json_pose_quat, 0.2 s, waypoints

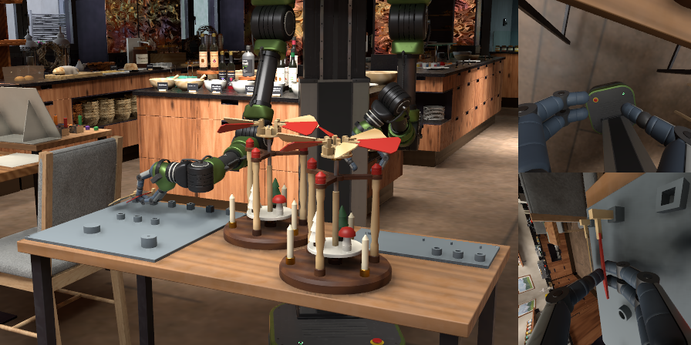R 397 -625 49, -43 -67 -61, 27 54 -79, 0, tips 0 -8 144, 12 6 146, -12 6 146. L 382 39 109, 14 -9 -99, -29 -96 4, 40, tips 0 29 129, 12 -28 131, -12 -28 130. Base. Camera 2404 -277 539, -98 0 -21, 0 100 -1
{"right": {"position": [0.397, -0.625, 0.049], "rotation": [0.139, -0.225, -0.868, 0.421], "gripper": 0.000, "thumb": [0.000, -0.008, 0.144], "index": [0.012, 0.006, 0.146], "middle": [-0.012, 0.006, 0.146]}, "left": {"position": [0.382, 0.039, 0.109], "rotation": [0.033, 0.986, -0.146, 0.074], "gripper": 0.040, "thumb": [0.000, 0.029, 0.129], "index": [0.012, -0.028, 0.131], "middle": [-0.012, -0.028, 0.130]}, "base": [0.000, 0.000, 0.000]}

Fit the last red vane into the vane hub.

{"right": {"position": [0.425, -0.625, 0.090], "rotation": [0.050, -0.276, -0.876, 0.392], "thumb": [0.000, 0.009, 0.136], "index": [0.012, -0.005, 0.140], "middle": [-0.012, -0.007, 0.140]}}
